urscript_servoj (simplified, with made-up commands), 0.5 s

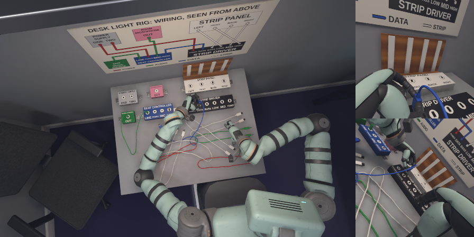R joints 95 40 -67 131 97 -123 138, 421 -4 120, 0 0 -100, 98 18 0, 81, tips 13 -10 103, 18 89 104, 3 90 105. L joints 48 48 -29 99 78 -50 72, 607 105 69, 0 -80 -60, -100 0 0, 6, tips 15 -26 90, 15 -50 92, 6 -38 52. Torso joints 162. Base. Camera 355 237 1150, 17 -1 -99, -14 -99 -2
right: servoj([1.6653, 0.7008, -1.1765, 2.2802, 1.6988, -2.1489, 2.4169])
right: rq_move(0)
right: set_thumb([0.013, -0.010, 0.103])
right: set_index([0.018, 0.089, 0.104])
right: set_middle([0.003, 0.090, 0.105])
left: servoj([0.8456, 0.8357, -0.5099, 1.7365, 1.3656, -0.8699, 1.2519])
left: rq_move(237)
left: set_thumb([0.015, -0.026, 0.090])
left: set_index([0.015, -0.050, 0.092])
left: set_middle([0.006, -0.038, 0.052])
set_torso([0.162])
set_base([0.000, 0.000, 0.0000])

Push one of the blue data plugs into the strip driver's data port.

left: servoj([0.7734, 0.8036, -0.4836, 1.7672, 1.2596, -0.7943, 1.2662])
left: rq_move(255)
left: set_thumb([0.015, -0.032, 0.087])
left: set_index([0.016, -0.044, 0.089])
left: set_middle([0.006, -0.037, 0.052])
set_base([0.000, 0.000, -0.0003])
